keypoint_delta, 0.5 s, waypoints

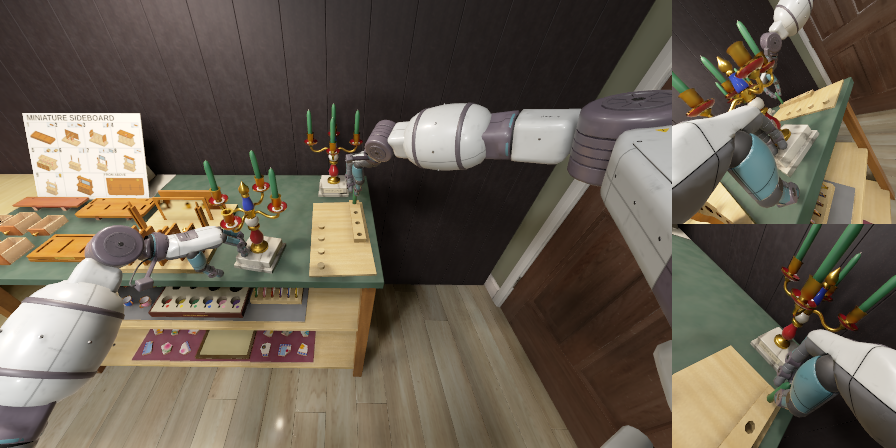R 69 477 781, -1 100 3, -32 -3 95, 3, tips 22 44 153, 34 68 154, 9 67 155. L -296 524 474, 25 93 26, -69 36 -63, 61, tips 22 -17 153, 30 -99 154, 5 -99 155. Base. Head -24 40. Camera 567, 0 63 77, 100 0 0

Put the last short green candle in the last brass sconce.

R497412501499500503502501494t500511497i499495498m500495498 L502515504505495500486511483t500501500i500500500m500510501 B500500500
